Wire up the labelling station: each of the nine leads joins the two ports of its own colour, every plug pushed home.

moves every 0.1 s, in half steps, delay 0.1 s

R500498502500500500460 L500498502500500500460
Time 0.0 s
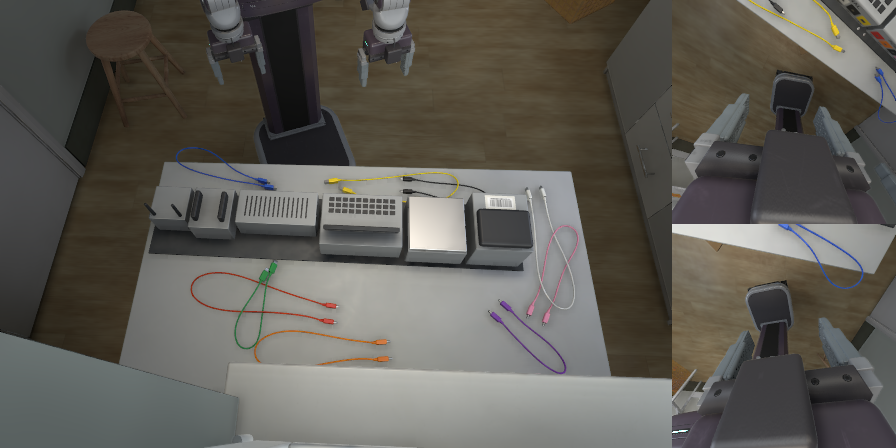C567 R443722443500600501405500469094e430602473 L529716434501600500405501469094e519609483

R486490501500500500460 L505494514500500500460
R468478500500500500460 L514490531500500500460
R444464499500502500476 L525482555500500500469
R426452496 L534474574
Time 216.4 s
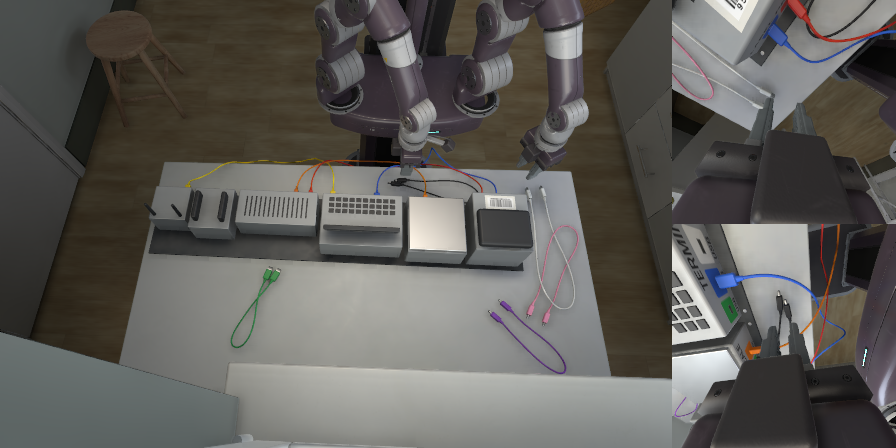C567 R545772403500600500501500600015e519661436 L624762396500600500455500589030e603656442

R480554507500488500500
R488542505498492500500
R496532502
R498526500
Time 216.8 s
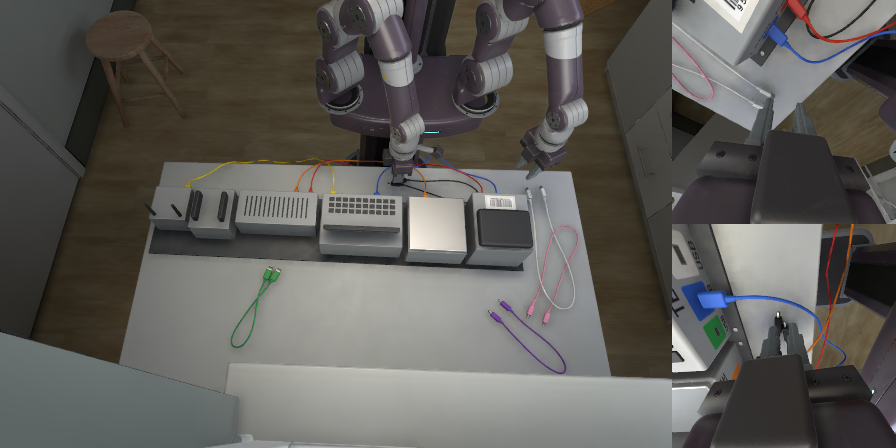C567 R542783404500600500493500600015e523665431 L624762396500600500455500589030e603656442

R498516500
R498504500500500500515
hold
hold
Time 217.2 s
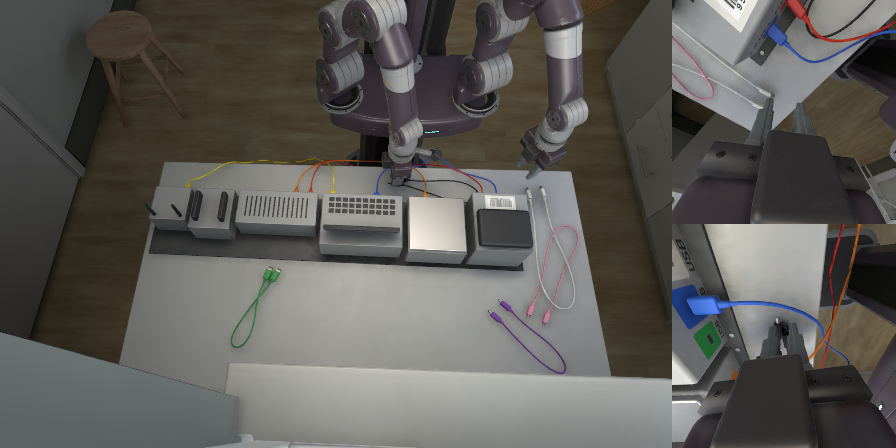C567 R542785404499600500493500600030e523666430 L624762396500600500455500589030e603656442

hold
R500504500500500500514
hold
R498504498502500500514
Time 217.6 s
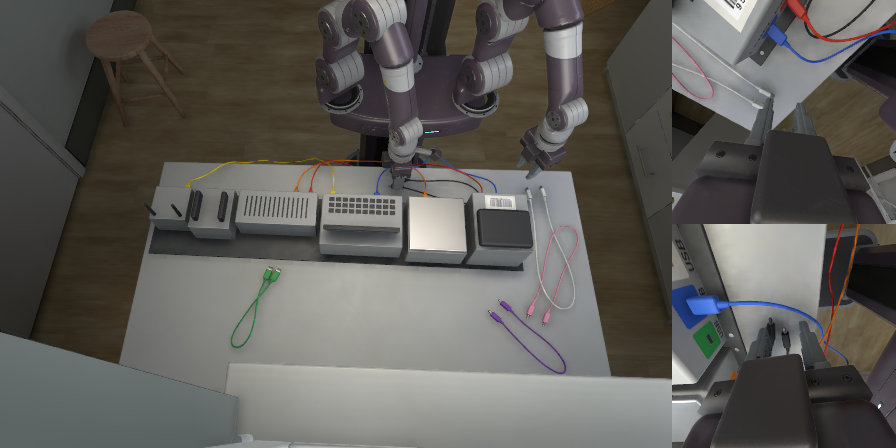C567 R542785404500600499493501600043e523666430 L624762396500600500455500589030e603656442

hold
R498504500502500500515
hold
hold
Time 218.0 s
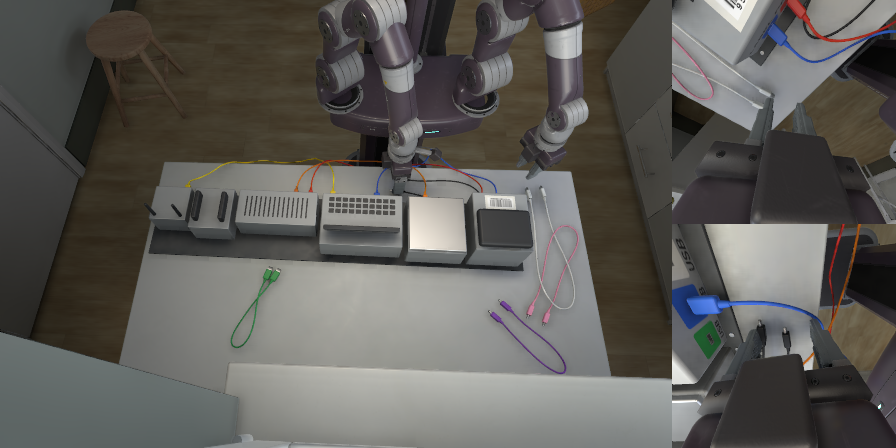C567 R542785404500600499492501600072e523666430 L624762396500600500455500589030e603656442

hold
R500502500502502500468
R508492502
R516480503
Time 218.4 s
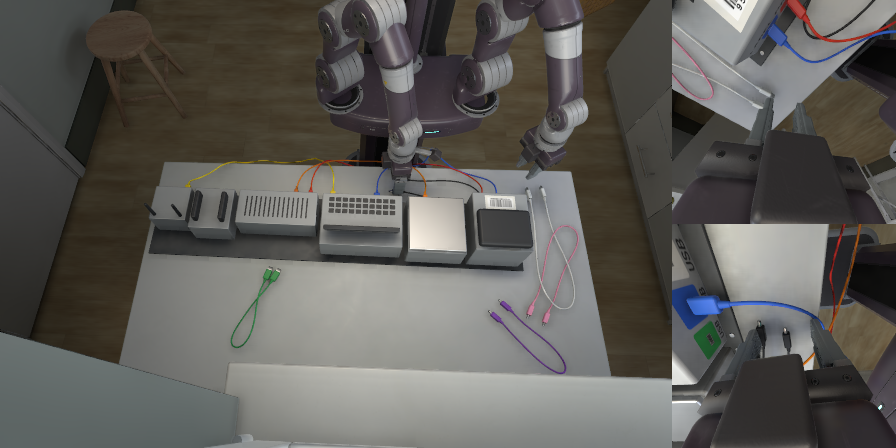C567 R542785404500600499493501600049e523666430 L624762396500600500455500589030e603656442

R526476503
R528482505
R518490503
hold
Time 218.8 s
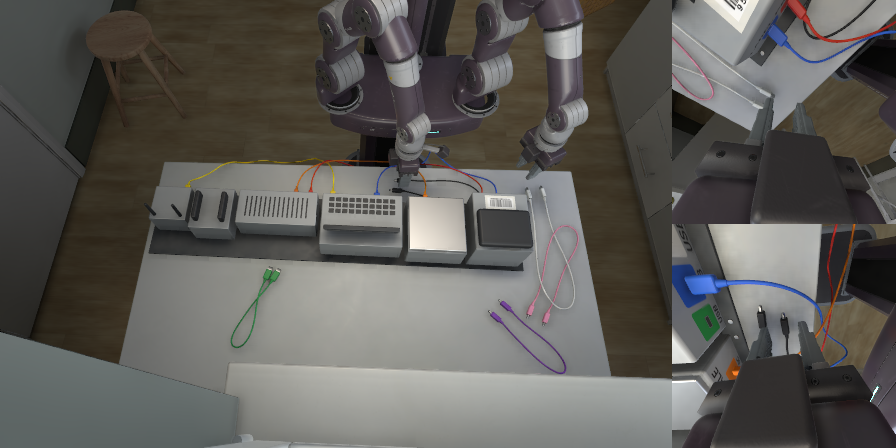C567 R547781404500600500493500600040e524664432 L624762396500600500455500589030e603656442

R500498502
hold
R498500502500500500485
R498500500
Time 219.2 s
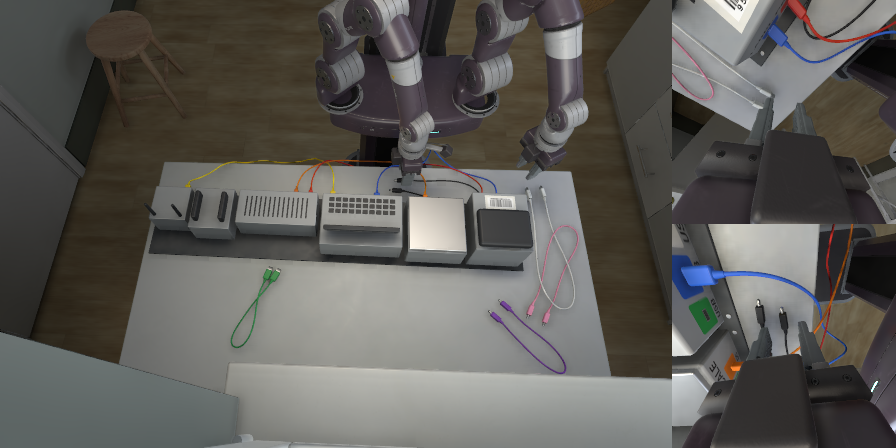C567 R548781404500600500493500600026e524664432 L624762396500600500455500589030e603656442

hold
hold
R500500502
R500510502
R498520500
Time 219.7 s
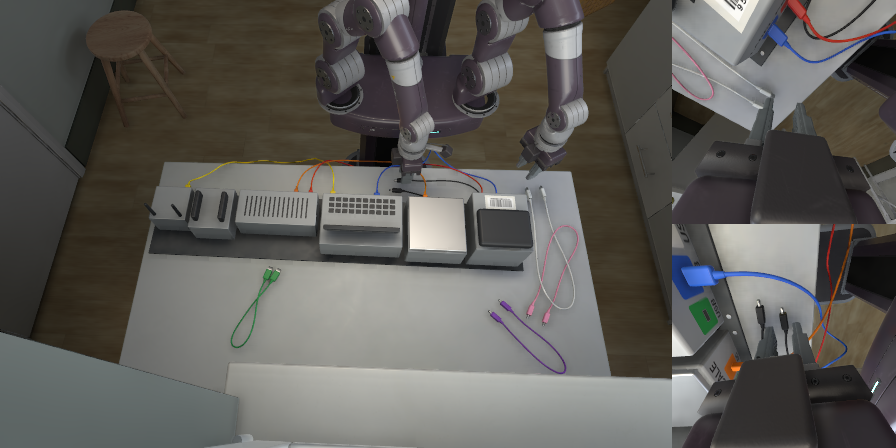C567 R548782404500600500493500600025e525665432 L624762396500600500455500589030e603656442

R498524500
R498522502
R498514502
R498504502500500500486
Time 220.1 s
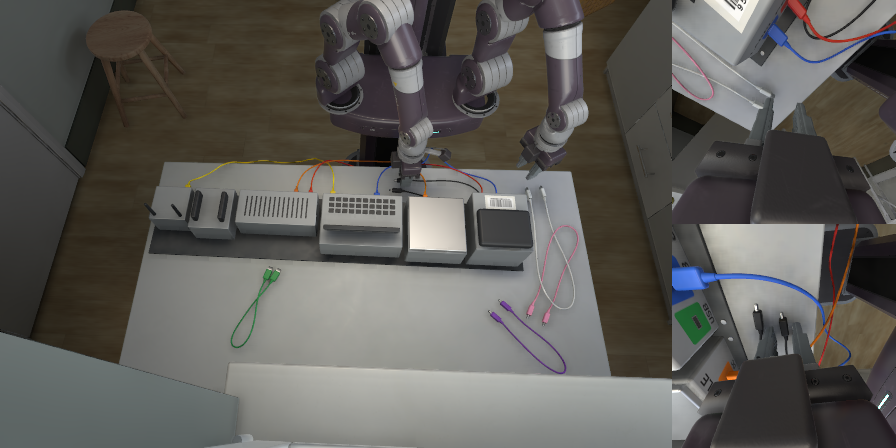C567 R548787405500600500493500600025e527667429 L624762396500600500455500589030e603656442

R500504500
R500510500
R498514500
R498514502
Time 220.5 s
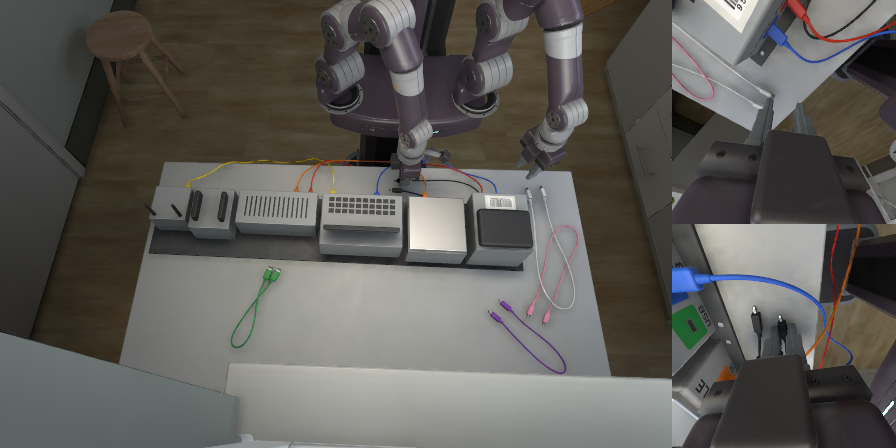C567 R548788404500600500493500600012e528668428 L624762396500600500455500589030e603656442

hold
R498512502500500500488
hold
hold
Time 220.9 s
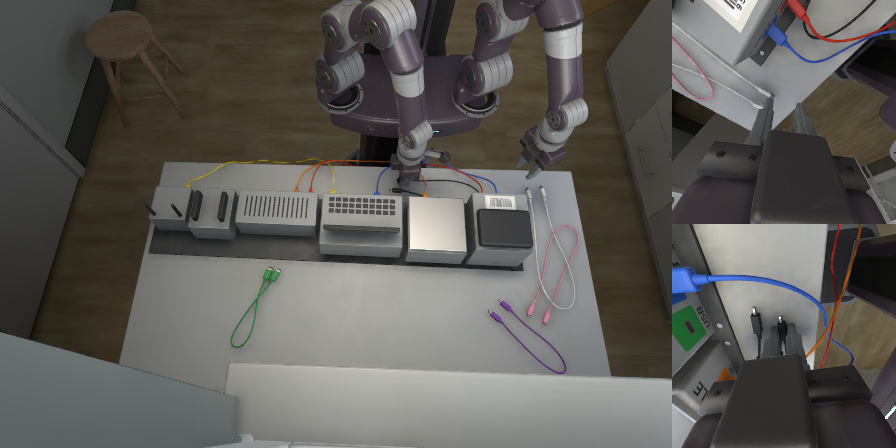C567 R548788405500600500493500600011e528668428 L624762396500600500455500589030e603656442

R498512500
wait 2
R494492500 L478500499500504500500
R488470501 L456500498500510500500
R470442501500502500500 L432500499500516500500
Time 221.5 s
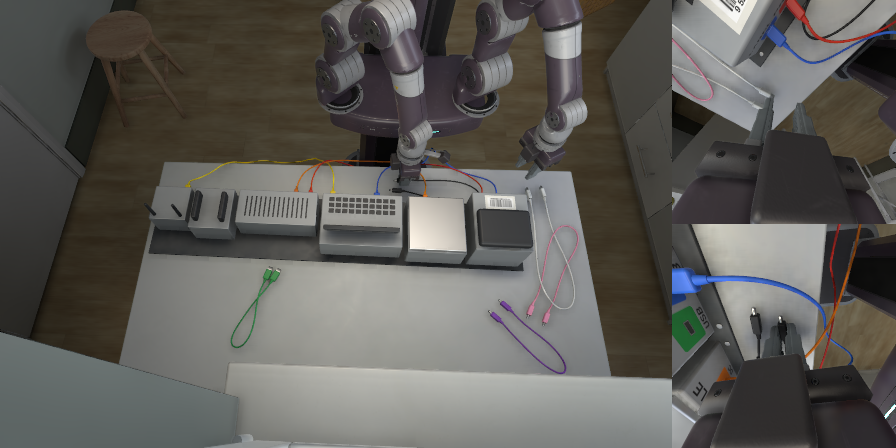C567 R547787405500600500493500600011e526667430 L621762396500600500457500590030e602656443

R448428506500504500500 L414502502500518500500e482494507
R426438508500506500500 L404504503500520500500
R412454506500506502500 L402506501500522502500
R404476507500506502500 L402506501500522502500
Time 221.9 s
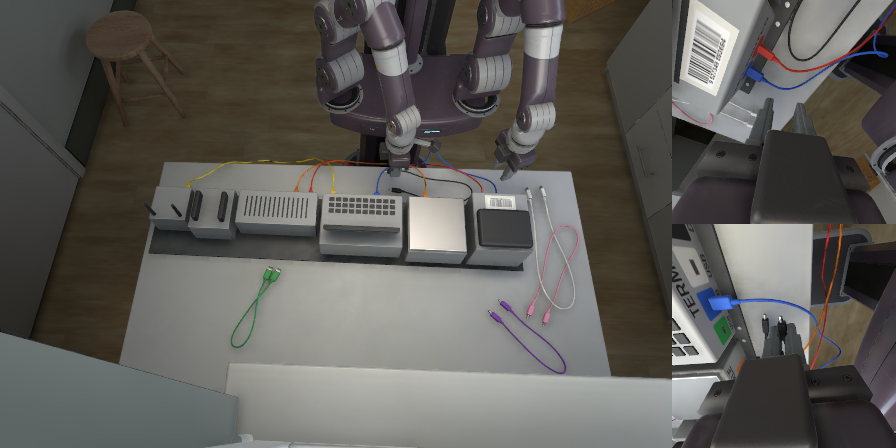C567 R535774405501600500497500600010e513658440 L603763396501600500470500595030e598655444

R400490507500504502500 L400506499500522502500
R398498507500504504500 L400506499500524502500
R396500507500506504500 L400504499498524504500
R396500507 L400504501500522504500
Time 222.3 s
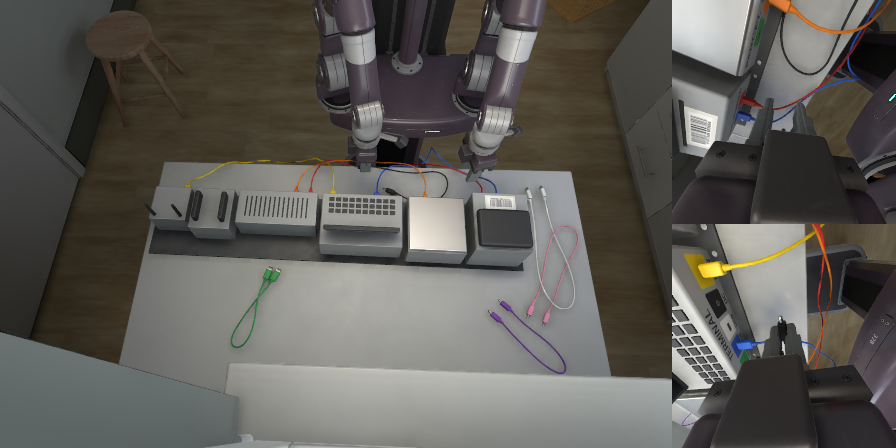C567 R515772407501600500500500600010e505657445 L582764396501600500487500599030e593656441

R396500509500504504500 L400504501500522502500
R400500507500506504500 L400506499500522502500
R408500508 L402506499500522504500
R428498507500504504500 L406506498500522504500
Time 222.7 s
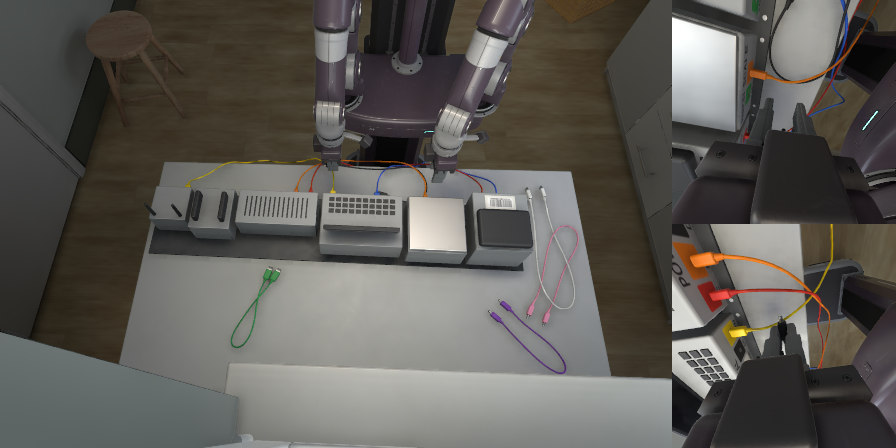C567 R496772408501600500503500600010e501657446 L563765396501600500501500600030e587657437

R450498504 L414504498500520502500
R472498501 L432502499500516502500
L452502500500510502500
L476502501500506502500
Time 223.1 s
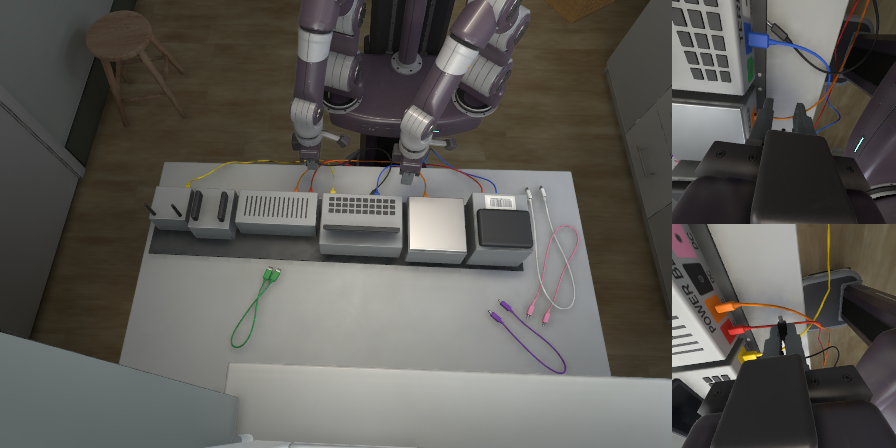C567 R484772409500600500505500600010e498657445 L544766395501600500516500599030e577661432

hold
hold
hold
hold
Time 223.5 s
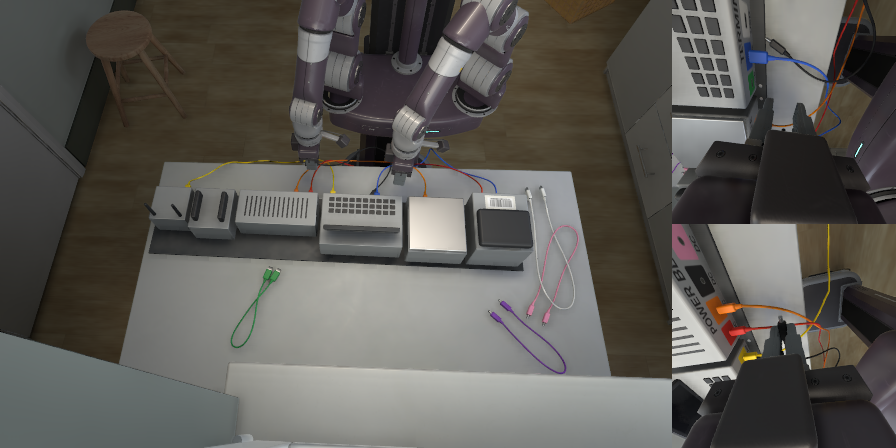C567 R484772409500600500505500600010e498657445 L542767395500600500518500598030e576661432

hold
L502498502
R504498500 L504500502
hold
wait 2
